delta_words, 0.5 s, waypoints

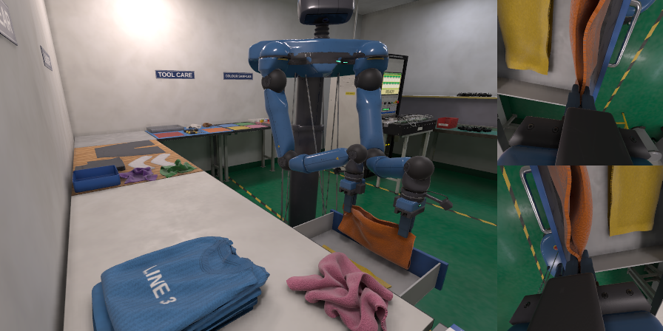R 397 461 911, -3 100 -2, -83 -4 -56, 8. L 515 461 735, -3 100 -2, 83 4 55, 8. Base. Camera 1278, 0 29 96, 100 1 0

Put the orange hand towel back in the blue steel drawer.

R down 11 tipaway 0 close 4 L left 1 down 11 tipaway 0 close 2 B500500500
